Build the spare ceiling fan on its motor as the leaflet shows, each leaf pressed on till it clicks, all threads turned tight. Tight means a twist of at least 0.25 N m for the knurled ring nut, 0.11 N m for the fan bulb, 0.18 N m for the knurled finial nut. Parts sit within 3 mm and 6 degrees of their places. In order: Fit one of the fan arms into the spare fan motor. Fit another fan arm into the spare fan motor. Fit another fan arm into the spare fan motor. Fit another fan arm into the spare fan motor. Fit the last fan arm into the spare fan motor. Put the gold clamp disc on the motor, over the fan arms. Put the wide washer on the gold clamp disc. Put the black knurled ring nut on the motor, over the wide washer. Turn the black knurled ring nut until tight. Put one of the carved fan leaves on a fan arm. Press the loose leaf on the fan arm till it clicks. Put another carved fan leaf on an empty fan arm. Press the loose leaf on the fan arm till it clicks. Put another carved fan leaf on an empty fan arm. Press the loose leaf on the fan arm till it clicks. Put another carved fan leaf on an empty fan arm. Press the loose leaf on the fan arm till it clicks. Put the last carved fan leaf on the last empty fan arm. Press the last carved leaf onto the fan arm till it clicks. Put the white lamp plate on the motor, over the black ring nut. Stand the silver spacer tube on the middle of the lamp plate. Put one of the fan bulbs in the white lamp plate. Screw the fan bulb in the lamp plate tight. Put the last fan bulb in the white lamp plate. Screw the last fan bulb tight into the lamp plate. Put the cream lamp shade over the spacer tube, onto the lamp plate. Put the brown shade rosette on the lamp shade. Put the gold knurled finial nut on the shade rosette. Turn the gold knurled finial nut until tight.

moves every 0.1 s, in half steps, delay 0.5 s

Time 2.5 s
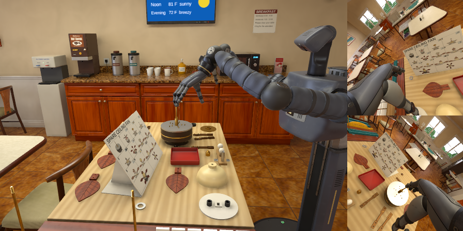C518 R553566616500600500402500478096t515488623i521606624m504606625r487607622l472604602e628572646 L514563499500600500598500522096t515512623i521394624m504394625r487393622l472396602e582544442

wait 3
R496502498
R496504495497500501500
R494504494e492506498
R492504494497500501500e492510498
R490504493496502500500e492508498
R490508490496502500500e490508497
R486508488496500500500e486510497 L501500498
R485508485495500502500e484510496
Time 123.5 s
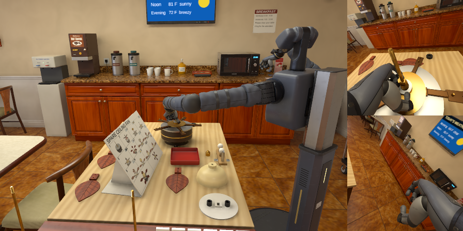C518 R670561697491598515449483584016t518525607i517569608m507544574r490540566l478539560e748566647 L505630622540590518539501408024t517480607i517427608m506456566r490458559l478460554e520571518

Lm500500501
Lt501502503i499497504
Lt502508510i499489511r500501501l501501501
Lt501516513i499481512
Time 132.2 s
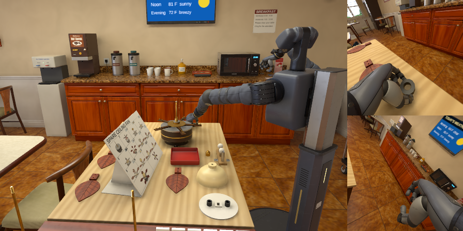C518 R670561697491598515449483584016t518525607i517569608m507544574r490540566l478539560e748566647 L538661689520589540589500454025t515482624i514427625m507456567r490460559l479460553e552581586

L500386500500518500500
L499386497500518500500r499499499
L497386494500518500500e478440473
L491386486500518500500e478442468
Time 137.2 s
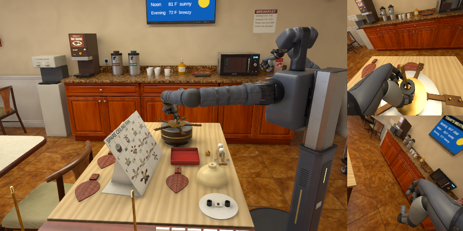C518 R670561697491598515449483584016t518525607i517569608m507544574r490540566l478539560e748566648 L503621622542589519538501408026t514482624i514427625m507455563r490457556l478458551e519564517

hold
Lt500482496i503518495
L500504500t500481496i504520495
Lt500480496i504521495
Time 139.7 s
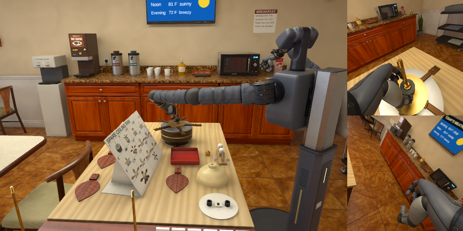C518 R671561697491598515449483584016t518525607i517569608m507544574r490540566l478539560e748566647 L503625622542589483462500408026t514482624i516427625m507455563r490457556l478458551e526572555

L501496494503430499500t501500500m500501508r500501505l500502504e494472404
L503496495503440499500m500500506r500501503l501501506
L502498496502446501500r500500502
L502500496500448500500m499500502r500500502l501501504e501468464
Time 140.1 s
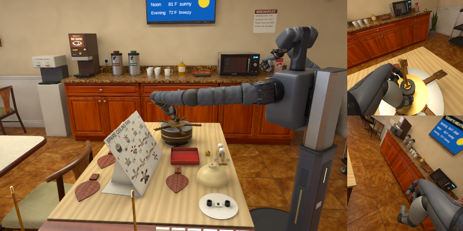C518 R670561697491598515449483584016t518525607i517569608m507544574r490540566l478539560e748566647 L503625622545589493486499401032t514486624i516423625m507455563r490457556l478458551e521570539

L503500495500450500500r500500502l500500502
L503498495500454500500m500500501r500500502l500500501
L504500497501456498500r500500502
L503500499500456500500e500508491
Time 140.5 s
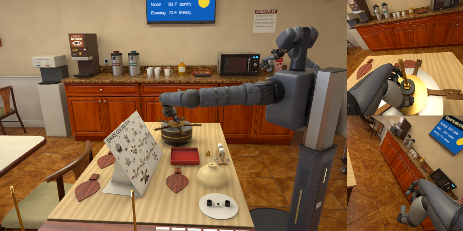C518 R670561697491598515449483584016t518525607i517569608m507544574r490540566l478539560e748566647 L503625622542589516537499407034t515487624i515420625m507457572r490459561l478460556e519565519

L501500498500454500500r500501501
Re498502499 L501500498500442500500e499530502
L504498497500428500500r500500501
L506500497500416500500
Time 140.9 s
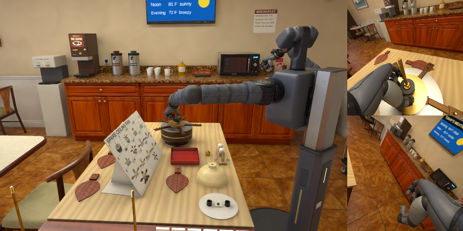C518 R670561697491598515449483584016t518525607i517569608m507544574r490540566l478539560e748565647 L503625621534589530567500426034t515487624i515420625m506457574r490459564l479461559e520559513

L508498502502404501500
L509500505499396502500
L509502505497392501500
L510502503498394499500
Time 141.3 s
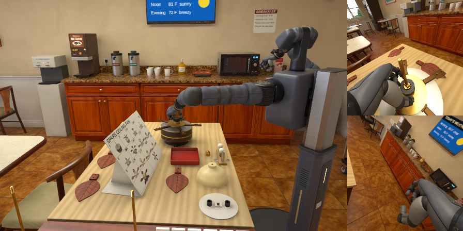C518 R670561697491598515449483584016t518525607i517569608m507544574r490540566l478539560e748566648 L503625621521589540589499455034t515487624i515420625m506457574r490460566l479461560e520562512

L510502503498412499500e524510608
L508502502497436501500e522496582
L502500501497466501500e514498546
L500500500
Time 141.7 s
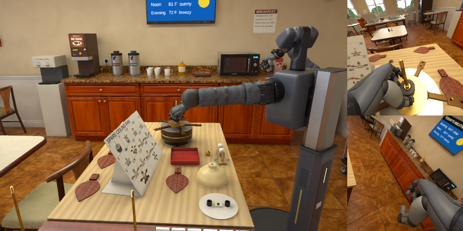C518 R670561697491598515449483584016t518525607i517569608m507544574r490540566l478539560e748566647 L504625621490589545598499522034t515487624i515420625m506457574r490460566l479461560e519567527

hold
L501500498
Lt500495500i500505500
hold
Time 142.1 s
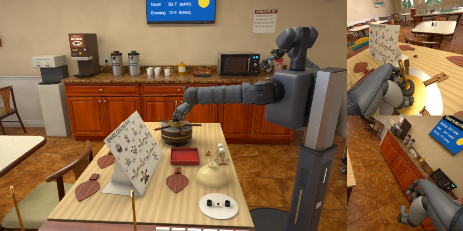C518 R670561697491598515449483584016t518525607i517569608m507544574r490540566l478539560e748566648 L504625621465589530565500576034t515487624i515420625m506457574r490460566l479461560e523569550

L500502500t500495500i500505500
Lt500496500i500505500
L498504499500504500500t500501500i500505500
L496502498500526500500t500497499
